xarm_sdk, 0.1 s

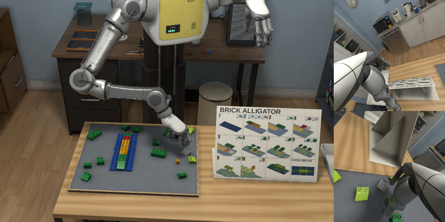R 514 -164 57, -1 0 -100, 83 56 -1, 24, tips 15 22 122, 17 79 124, 7 47 80, -11 43 71. L 578 97 552, 0 0 -100, -100 0 0, 104, tips 9 10 133, 25 -112 135, 6 -113 135, -11 -113 131. Base. Camera 1781 -710 1222, -76 29 -58, 36 93 1
right.set_servo_cartesian([513.9, -164.0, 57.1, -179.5, -0.3, 123.9])
right.set_gripper_position(198)
right.move_thumb(15.1, 22.4, 122.2)
right.move_index(16.8, 78.8, 123.5)
right.move_middle(7.0, 46.7, 79.8)
right.move_ring(-10.5, 43.1, 71.4)
left.set_servo_cartesian([578.2, 97.0, 551.7, 179.9, 0.1, -89.9])
left.set_gripper_position(850)
left.move_thumb(8.8, 9.9, 133.1)
left.move_index(24.9, -112.5, 134.8)
left.move_middle(6.5, -112.6, 135.3)
left.move_ring(-11.4, -113.1, 131.3)
base.move(0.0, 0.0, 0.0)

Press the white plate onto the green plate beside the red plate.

right.set_servo_cartesian([531.9, -135.2, 46.1, -180.0, 0.0, 119.9])
right.set_gripper_position(199)
right.move_thumb(14.6, 21.9, 122.2)
right.move_index(16.4, 78.8, 123.5)
right.move_middle(7.0, 45.8, 79.1)
right.move_ring(-10.5, 42.9, 71.5)
left.set_servo_cartesian([578.1, 97.8, 551.8, 179.8, 0.1, -89.9])
